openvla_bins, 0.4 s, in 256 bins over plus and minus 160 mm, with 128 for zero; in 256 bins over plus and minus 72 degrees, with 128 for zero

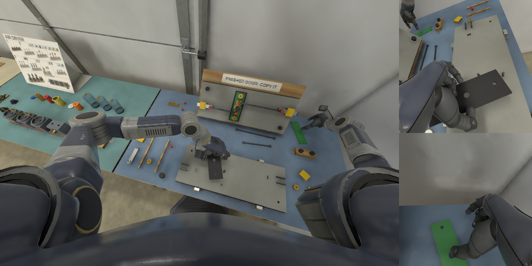R 616 -54 776, -24 26 94, 71 -62 35, 48, tips 15 3 124, 15 90 125, 6 44 74, -10 40 66, -21 39 59. L 67 122 608, -6 70 71, -99 2 -11, 34, tips 16 -13 111, 15 -80 110, 6 -45 64, -10 -43 57, -22 -41 52. Base. Head 0 60. Camera 692, 0 -50 -87

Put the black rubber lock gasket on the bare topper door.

128 128 128 128 128 128 129 128 128 128 128 128 128 128 128 128 128 128 128 128 128 128 160 155 123 119 148 149 49 128 128 128 128 128 128 128 128 128 128 128 128 128 128 128 128 128 128 128 128
